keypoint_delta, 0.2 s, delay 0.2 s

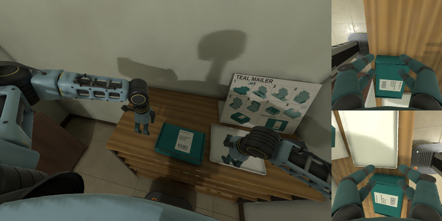R 272 534 188, 7 97 23, -29 24 -92, 48, tips 19 -32 131, 19 32 131, -19 32 131, -19 -32 131. L -91 511 298, 0 100 0, 24 0 97, 51, tips 19 34 131, 19 -33 131, -19 -33 131, -19 34 131. Base. Camera 1544, 0 79 61, 100 0 0

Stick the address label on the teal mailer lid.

done
